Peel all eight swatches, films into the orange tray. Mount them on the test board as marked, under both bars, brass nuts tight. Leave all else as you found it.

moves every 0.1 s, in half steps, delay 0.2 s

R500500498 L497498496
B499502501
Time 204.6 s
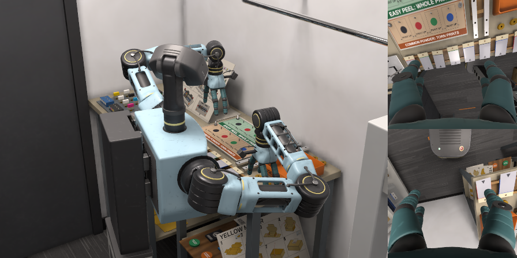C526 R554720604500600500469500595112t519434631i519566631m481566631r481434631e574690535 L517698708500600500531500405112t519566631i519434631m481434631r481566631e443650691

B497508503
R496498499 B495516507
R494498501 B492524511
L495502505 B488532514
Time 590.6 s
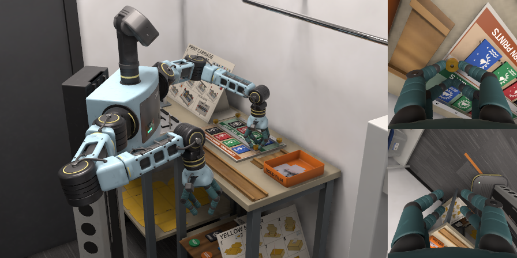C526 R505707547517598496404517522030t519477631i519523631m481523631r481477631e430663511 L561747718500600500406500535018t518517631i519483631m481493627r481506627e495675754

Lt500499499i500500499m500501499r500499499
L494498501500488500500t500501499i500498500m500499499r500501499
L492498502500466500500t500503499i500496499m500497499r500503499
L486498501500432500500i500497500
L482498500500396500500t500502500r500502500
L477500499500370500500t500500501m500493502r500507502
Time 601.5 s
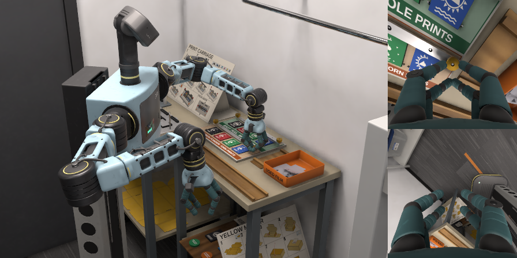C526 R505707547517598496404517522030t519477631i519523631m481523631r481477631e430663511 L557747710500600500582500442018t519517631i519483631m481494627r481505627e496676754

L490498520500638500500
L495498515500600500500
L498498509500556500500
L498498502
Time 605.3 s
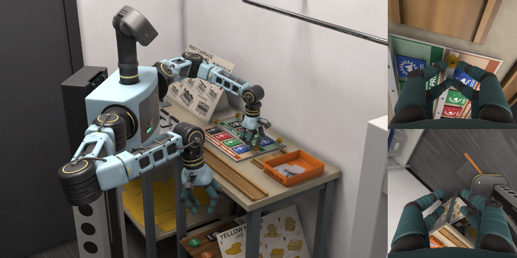C526 R505706548517598496404518522030t519477631i519523631m481523631r481477631e431663511 L555747718500600500428500430015t518515630i519484630m481494627r481504626e493673756

hold
hold
L498498498500500500500
hold
hold
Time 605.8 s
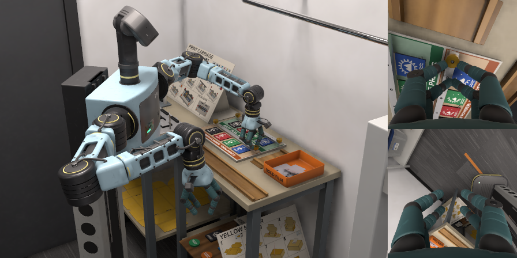C526 R505706547517598496404517522030t519477631i519523631m481523631r481477631e431663511 L555747718499600500430500428014t518515630i519485630m481494627r481504626e492673756

L500498498
L498498498500500500500
hold
Lm500528478r500473479
Lm500527478r500474479
L498498498500500500500i500540471
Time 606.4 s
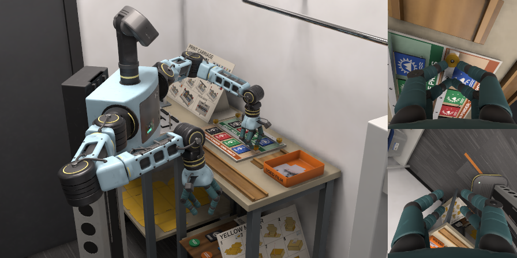C526 R505707547517598496404517522030t519477631i519523631m481523631r481477631e431663511 L555747718499600501431500428013t518515629i519486630m481494627r481504626e492672756

Lm500526479r500475479
hold
Lm500525479r500476479
L501498496m500524480r500477480
Lt502482489i500528479m500524479r500476479
Lt502483489i500527480r500477480
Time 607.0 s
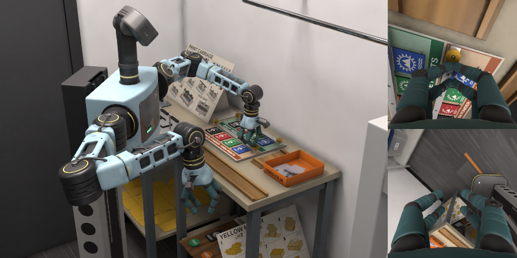C526 R505706548517598496404518522030t519477631i519523631m481523631r481477631e431663511 L554747720499600501431500427000t517506627i519496626m481494625r481504625e491672757

Li500526480m500523481r500478481
L510498488t501488492i500522484m500518486r500483486
L511500485497502496500t501501499i500505496m500501498r500500498
L513500483t500515504i500485504m500482506r500519506
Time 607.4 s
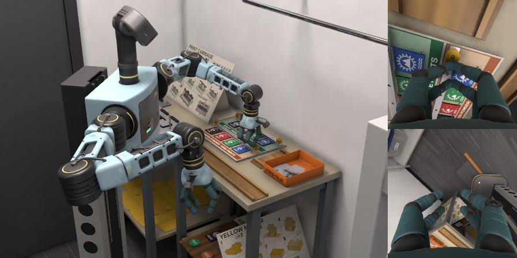C526 R505706548517598496404518522030t519477631i519523631m481523631r481477631e431663511 L553747720498600501431500427000t518506626i519496626m481494624r481504624e492672757

Lt500518504i500478505m500476507r500525507
L513498483500500498500t500517504i500477506m500481506r500520506
L514500487500498498500t500507502i500477506m500491503r500509503
L512504487500488500500t500500501i500480505m500499501r500501501
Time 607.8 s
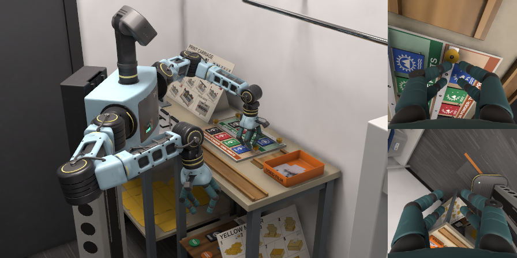C526 R504706548517598496404518522030t519477631i519523631m481523631r481477631e430663511 L554746719500600500431500428021t518523630i519487628m481476630r481524630e492672757

L504502489498472500500i500495501
L495496487498440498500i500504500m500502500r500498501
L488496484500408498500t500499500i500507499m500502500r500498500
L490498480500382500500t500499500i500506499m500502500r500498500
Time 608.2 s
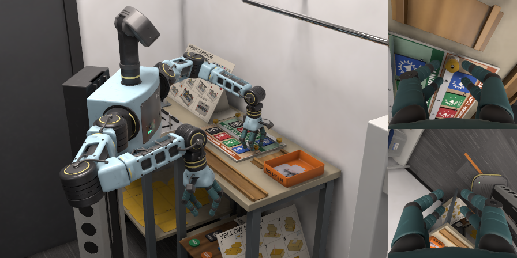C526 R505707547517599496404517522030t519477631i519523631m481523631r481477631e430663511 L556747716500600500442500419036t518524631i519471632m481474631r481525631e493673756

L495500477500368500500m500502500r500498500
L501500477500364500500
L504498479500364500500
L501498484500390500500t501499500i500501500m500501500r500499500
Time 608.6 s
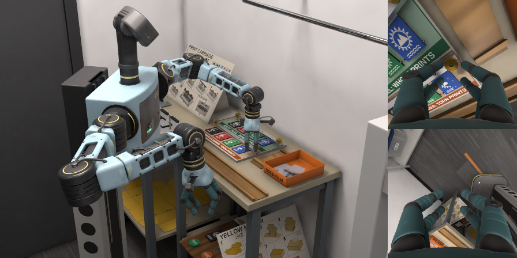C526 R505707547517598496404517522030t519477631i519523631m481523631r481477631e430663511 L555747713500600500508500400030t518523631i519477631m481477631r481523631e494674755

L500498490500432500500m500501500
Lt500499500i500501500m500501500r500499500
Lm500501500r500499500
hold
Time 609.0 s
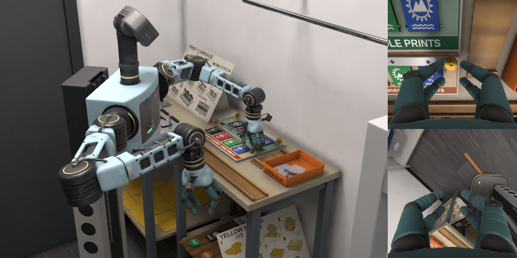C526 R505707547517598496404517522030t519477631i519523631m481523631r481477631e430663511 L556747711500600500554500416028t519522631i519478631m481478631r481523631e495676755

hold
L496500503t500495500i500507500m500507500r500493500
L497502505i500511500m500510500r500490500
Lt500495500i500502500m500505500r500495500
L498500502500502500500t500497500i500498500m500505500r500495500
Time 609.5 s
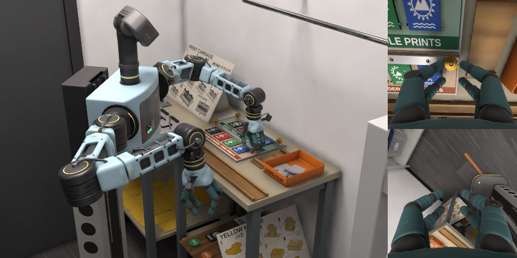C526 R505707547517598496404517522030t519477631i519523631m481523631r481477631e430663511 L556747711500600500554500416021t518518631i519481632m481483631r481517631e495676755

Lt500493497i500511496m500508497r500492497
L498500500500502500500t500483492i500529487m500524488r500476488
L498500500500502500500t500473485i500541474m500535476r500465476
L496498501500506498500t500472484i500543470m500531476r500469476
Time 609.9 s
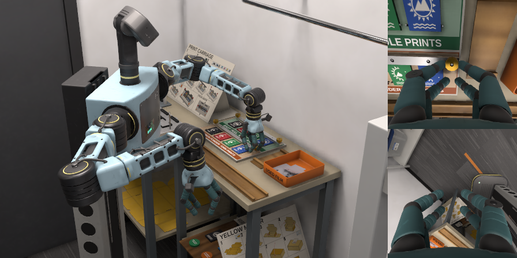C526 R505707547517598496404517522030t519477631i519523631m481523631r481477631e430663511 L556747711500600500553500415018t518516631i519482631m481493628r481507628e495676755

L496498503500516498500t500472484
L495498505500528500500i500543470
L495498507500536500500
L495498507500540500500
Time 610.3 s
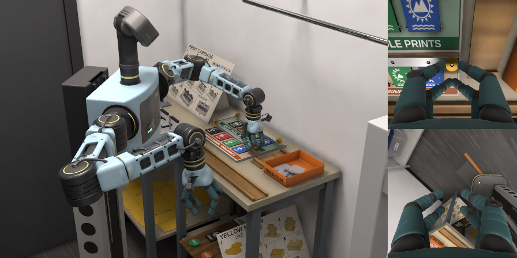C526 R505707547517598496404517522030t519477631i519523631m481523631r481477631e430663511 L555747711500600500547500412016t519515630i519483631m481495627r481505627e494675755

L495498507500538500500
L497498505500532500500
L497498505500524500500
L499498504500516498500
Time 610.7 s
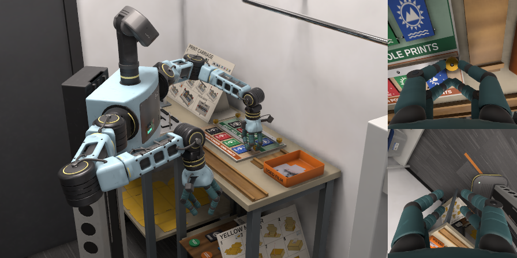C526 R505707547517598496404517522030t519477631i519523631m481523631r481477631e430663511 L555747712500600500528500404016t520516630i519483631m481495627r481505627e494675755

L498500500500496500500
hold
hold
hold
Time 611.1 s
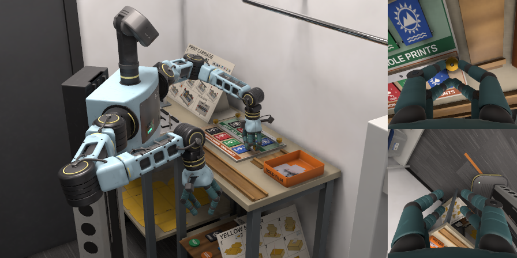C526 R505707547517598496404517522030t519477631i519523631m481523631r481477631e430663511 L555747712500600500526500404016t520516630i519483631m481495627r481505627e494675755

hold
L498498502500510500500
L496498503500520500500
L497498505500526500500
L497500505500528498500
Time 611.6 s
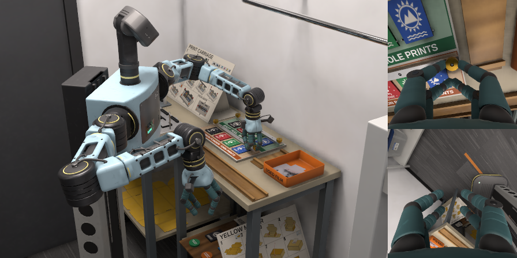C526 R505707547517598496404517522030t519477631i519523631m481523631r481477631e430663511 L555747712500600500527500404016t520516630i519483631m481495627r481505627e494675755

L497500505500522498500
Lt498472485i501543470
Li501543470
Li502543470
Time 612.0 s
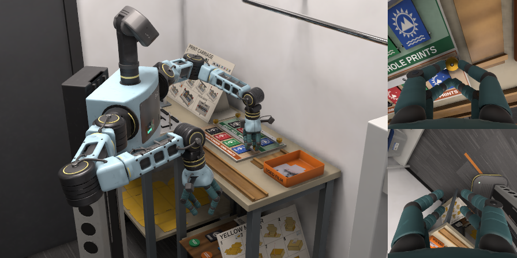C526 R505707547517598496404517522030t519477631i519523631m481523631r481477631e430663511 L555747713500600500514500401017t520516630i519483631m481495627r481505627e493675755

L498498500i502543470
Li502543470
Lt499485494i501525488m500516490r500484490
L498498500500502500500t500501500i500501500m500499500r500499500
L498498500500500500500t500502500i500498500m500498500r500502500
Lt500504500i500496500m500496500r500504500
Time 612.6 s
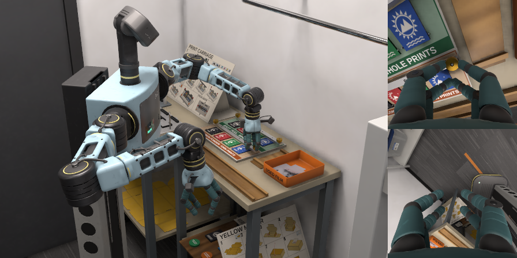C526 R505707547517598496404517522030t519477631i519523631m481523631r481477631e430663511 L555747713500600500512500401018t520517631i519482631m481494627r481505627e493674756

Lt499510500i500490499m500487501r500514501
Lt499524500i500477499m500473503r500527503
L498486500t499517500i500483499m500475503r500526503
L498462500t499509500i500490500m500481502r500519502
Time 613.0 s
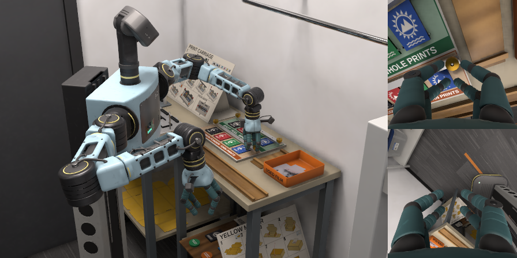C526 R505707547517598496404517522030t519477631i519523631m481523631r481477631e430663511 L555747713500600500512500401041t519529631i519472631m481482629r481518629e493675756

L497436495
L493416487m500495500r500505500
L484406464
L473398438
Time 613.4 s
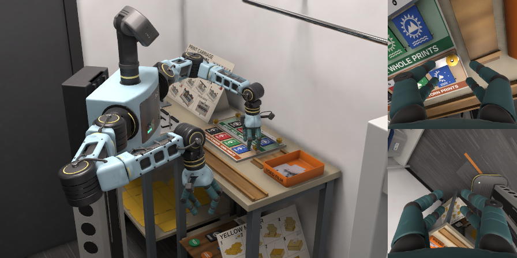C526 R505707547517598496404517522030t519477631i519523631m481523631r481477631e430663511 L554739712500600500512500401060t519538631i519462631m481463631r481536631e493672756

L464400418
L463406412
L465422422
L473440438
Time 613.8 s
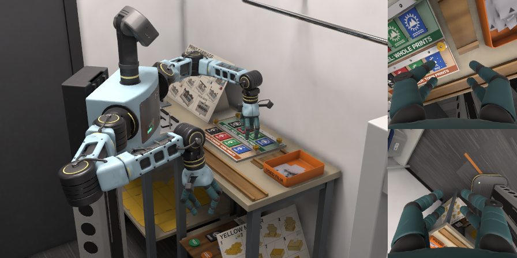C526 R505707547517598496404517522030t519477631i519523631m481523631r481477631e430663511 L550723701501600500512500401060t518538631i519462631m481462631r481538631e496672755

L481462459
L490480480
hold
hold
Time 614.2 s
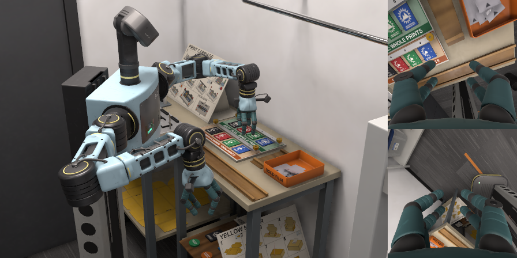C526 R505707547517598496404517522030t519477631i519523631m481523631r481477631e430663511 L547715693500600501512501401060t518538631i519462631m481462631r481538631e500674752

hold
hold
hold
hold
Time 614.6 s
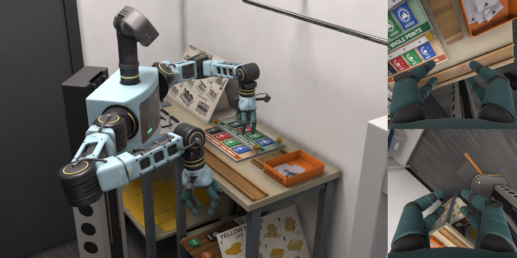C526 R505707547517598496404517522030t519477631i519523631m481523631r481477631e430663511 L547715692500600501512500401060t518538631i519462631m481462631r481538631e501674752

hold
hold
L498498500
hold
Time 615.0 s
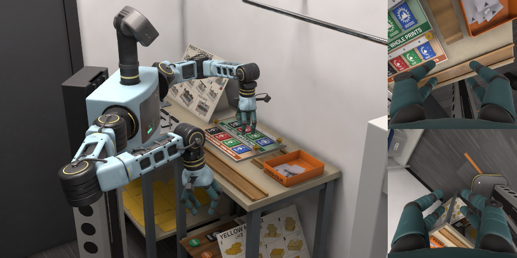C526 R505707547517598496404517522030t519477631i519523631m481523631r481477631e430663511 L547715692500600500512500401060t518538631i519462631m481462631r481538631e501674752

done
